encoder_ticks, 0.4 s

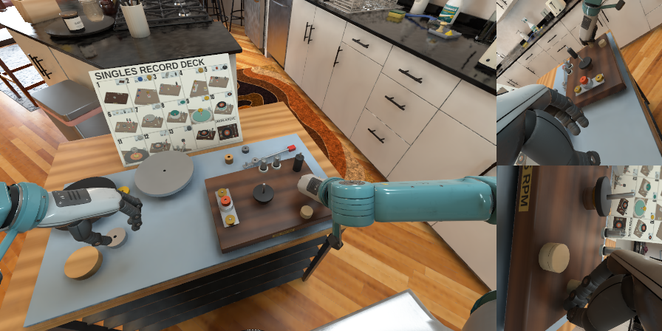R joints 45 65 -74 136 5 -82 30, 406 -315 68, 23 -62 -75, 86 49 -15, 0, tips 12 38 123, 22 43 123, 6 55 126. L joints 52 56 -47 131 75 -71 -2, 387 151 173, 1 0 -100, -42 91 0, 34, tips 15 -22 124, 24 -71 125, 6 -71 125. Torso joints 308. Base. Head -18 49. Camera 142 -24 561, 63 -20 -75, -30 -95 0
2556,2792,1209,3591,2108,1115,2386,0,12,38,123,22,43,123,6,55,126,2645,2684,1517,3540,2901,1241,2030,34,15,-22,124,24,-71,125,6,-71,125,308,0,0,2048,1846,2601

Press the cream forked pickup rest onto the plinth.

2558,2791,1209,3591,2114,1113,2382,0,14,40,122,25,49,125,6,50,125,2646,2683,1517,3539,2901,1241,2029,34,15,-22,124,24,-72,125,6,-71,125,307,0,0,2048,1846,2601
